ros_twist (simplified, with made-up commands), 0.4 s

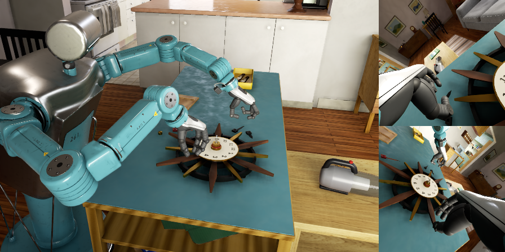R 617 -101 146, 0 0 -100, 71 70 -1, 15, tips 15 32 124, 24 62 125, 6 62 125. L 750 261 88, -1 0 -100, -100 -9 1, 17, tips 17 -24 106, 17 -69 107, 6 -44 74. Base. Camera 772 -893 655, -18 87 -47, 98 21 1

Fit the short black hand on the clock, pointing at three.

right_twist: {linear: {x: 0.000, y: 0.000, z: -0.004}, angular: {x: 0.00, y: 0.00, z: 0.00}}
right_gripper: {position: 0.008}
right_thumb: {thumb_x: 0.000, thumb_y: 0.001, thumb_z: 0.002}
right_index: {index_x: 0.002, index_y: -0.012, index_z: 0.002}
right_middle: {middle_x: 0.000, middle_y: -0.006, middle_z: 0.000}
left_twist: {linear: {x: 0.054, y: 0.114, z: -0.110}, angular: {x: 0.01, y: 0.00, z: 0.69}}
left_gripper: {position: 0.017}
left_thumb: {thumb_x: 0.000, thumb_y: 0.000, thumb_z: 0.000}
left_index: {index_x: 0.000, index_y: 0.000, index_z: 0.000}
left_middle: {middle_x: 0.000, middle_y: 0.000, middle_z: 0.000}
cmd_vel: {linear: {x: 0.000, y: 0.000}, angular: {z: 0.000}}
